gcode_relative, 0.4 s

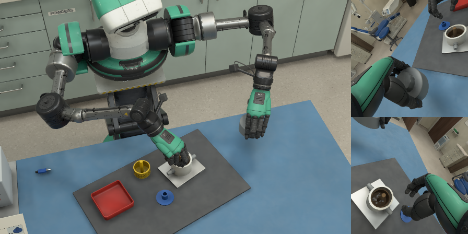R 578 54 993, 0 1 -100, 69 72 1, 28, tips 15 26 124, 24 69 126, 6 68 125, -10 40 66, -21 39 59. L 519 337 1014, 0 -1 -100, -89 46 -1, 79, tips 15 1 125, 21 -97 127, 4 -89 126, -12 -92 122, -27 -93 108. Base. Camera 1546 -167 2294, -65 15 -74, 24 97 -1

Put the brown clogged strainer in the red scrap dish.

T1 G91 G1 X-36.8 Y29.6 Z-6.1 A0.0 B0.0 C0.0 S28.3
T2 G91 G1 X0.0 Y0.0 Z0.0 A0.0 B0.0 C0.0 S64.1
